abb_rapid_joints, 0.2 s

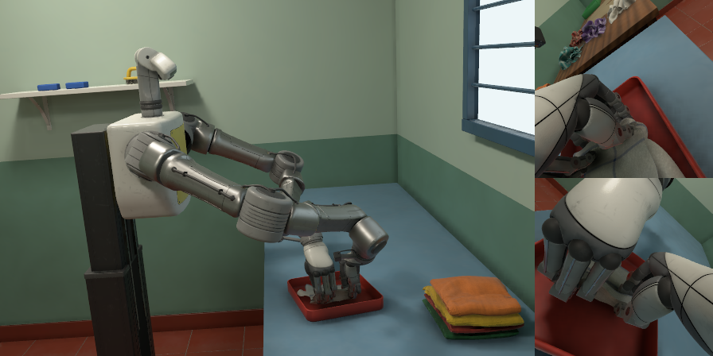R joints 58 53 -73 92 112 -54 -67, 594 -180 827, -1 3 -100, -20 98 3, 1, tips 18 44 133, 24 60 135, 7 62 135, -12 57 131. L joints 67 16 -92 97 39 -43 37, 506 -199 828, 6 1 -100, -26 96 -1, 1, tips 18 -45 133, 25 -61 134, 6 -63 135, -11 -60 132. Torso joints 765. Base. Camera 410 -1551 1482, -2 98 -22, 100 0 -7
T_ROB_R: MoveAbsJ [58.2,52.8,-73.0,91.9,112.0,-53.5,-67.0], vmax, fine, tool0;
T_ROB_R: g_MoveTo 0.6;
T_ROB_R: Set_thumb [17.6,44.3,132.7];
T_ROB_R: Set_index [24.3,60.5,134.7];
T_ROB_R: Set_middle [6.8,61.6,134.7];
T_ROB_R: Set_ring [-11.8,57.4,131.5];
T_ROB_L: MoveAbsJ [66.7,15.7,-91.9,97.0,38.6,-43.3,36.7], vmax, fine, tool0;
T_ROB_L: g_MoveTo 1.4;
T_ROB_L: Set_thumb [17.7,-44.7,133.1];
T_ROB_L: Set_index [24.6,-61.3,134.5];
T_ROB_L: Set_middle [6.4,-63.4,135.4];
T_ROB_L: Set_ring [-11.1,-59.8,131.9];
Set_torso [765.2];
Set_base [0.0,0.0,0.0];

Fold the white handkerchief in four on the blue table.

T_ROB_R: MoveAbsJ [58.2,52.8,-73.0,91.8,112.0,-53.6,-67.0], vmax, fine, tool0;
T_ROB_R: g_MoveTo 0.0;
T_ROB_R: Set_thumb [17.7,50.6,130.5];
T_ROB_R: Set_index [24.0,56.4,133.1];
T_ROB_R: Set_middle [6.6,59.1,133.6];
T_ROB_R: Set_ring [-11.8,57.8,131.5];
T_ROB_L: MoveAbsJ [66.6,15.8,-91.9,97.1,38.6,-43.4,36.8], vmax, fine, tool0;
T_ROB_L: g_MoveTo 0.1;
T_ROB_L: Set_thumb [17.7,-51.7,131.1];
T_ROB_L: Set_index [24.1,-57.6,133.2];
T_ROB_L: Set_middle [6.3,-59.7,134.0];
T_ROB_L: Set_ring [-11.1,-58.9,131.5];
